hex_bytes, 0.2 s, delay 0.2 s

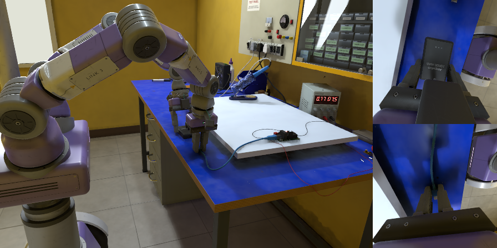R 46 405 865, -5 99 11, -93 0 -38, 17. L -5 401 1031, 13 94 -32, -93 0 -37, 61. Camera 419, 0 35 94, 100 0 0

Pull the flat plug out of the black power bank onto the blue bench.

800800800800800800AEB8008008008008008002FB
